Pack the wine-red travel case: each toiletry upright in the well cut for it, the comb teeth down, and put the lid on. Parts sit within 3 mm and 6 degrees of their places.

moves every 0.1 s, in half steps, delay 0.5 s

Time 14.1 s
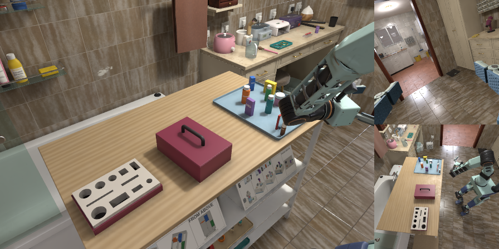C537 R637600406598507521520509402138e583525339

hold
B504499500
B514495500
B528490500
B541486500
B550483500
B555480500
B555480500
B554481500
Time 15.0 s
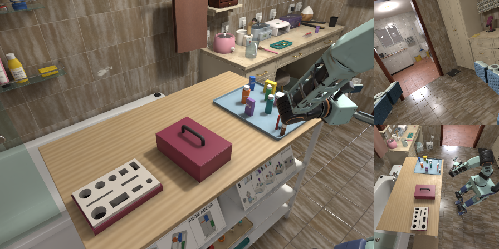C537 R633599410597507521521509403138e580525344

B547484499
B538487499
B525491500
B511496501
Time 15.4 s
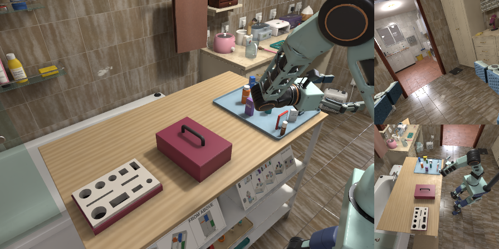C537 R616600432597507521520509402138e564525363

hold
hold
hold
hold
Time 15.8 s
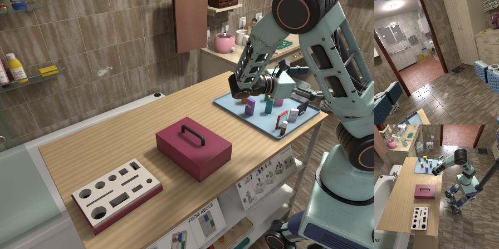C537 R606600444598507521520509402138e552525377

hold
hold
R500506525500496506460
R502512555497490511460
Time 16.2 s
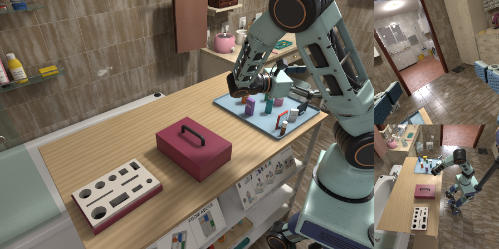C537 R606600443598507521520509402138e552525377

R503518579496484516460
R500520593494478520460
R499522600493474518460
R497522599492474517471
R495522602490472516500
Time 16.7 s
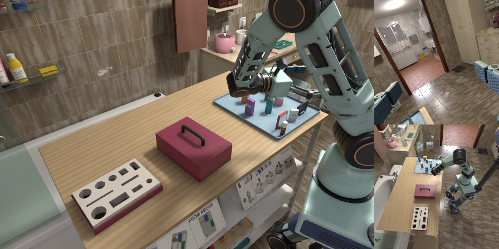C537 R606600447597510523522509403132e553525379

R493522600489470514500
R492522599487468513500
R492524599487466513500
R490524598486466511500
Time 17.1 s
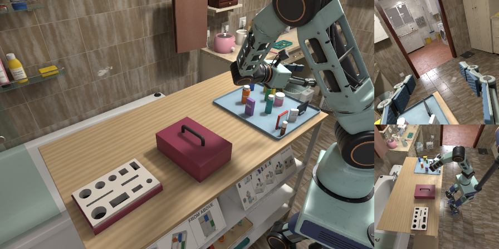C537 R606605468590523537536508407077e556524385

R490522589486466509500
R490522583486464509500
R490522578487466507500
R492522574486466506500
